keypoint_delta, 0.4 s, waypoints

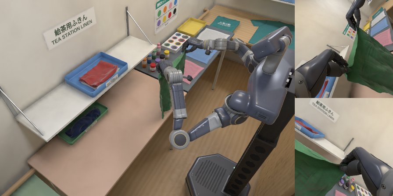R 240 848 1243, -53 81 23, -70 -58 41, 0, tips 15 40 124, 20 52 126, 4 49 126, -13 47 122, -28 49 109. L 98 860 1038, -29 85 43, -7 43 -90, 0, tips 15 -40 126, 24 -53 126, 4 -54 126, -13 -46 121, -27 -49 109. Base. Camera 1279, 0 72 69, 100 0 0

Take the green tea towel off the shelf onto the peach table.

R392582573495496509496494508t503528487i500482492m501492495r500501500l500500500 L399588570478487512480485511t504467484i496517492m501510495r500500500l500500500 B500500500
